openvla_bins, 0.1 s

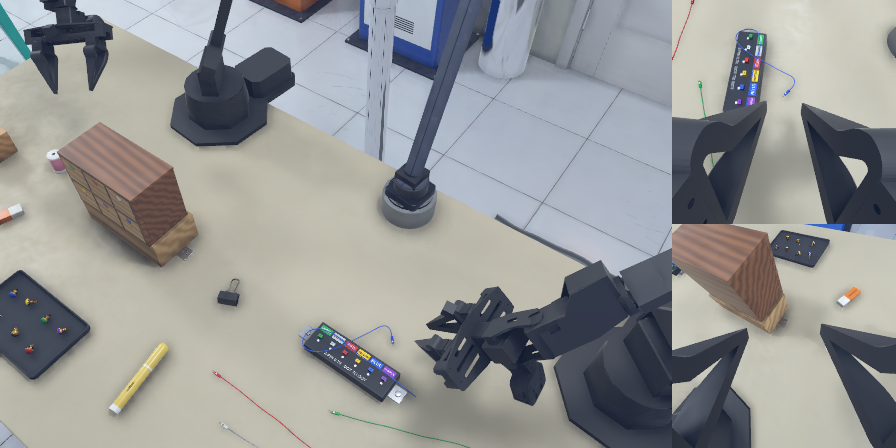R -471 -248 1085, 7 99 9, -99 6 13, 66. L 135 163 875, -53 17 83, 58 -65 50, 31. Camera 880, -1 -62 -78

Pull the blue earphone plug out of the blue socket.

128 128 128 128 128 128 255 129 127 126 127 129 129 120
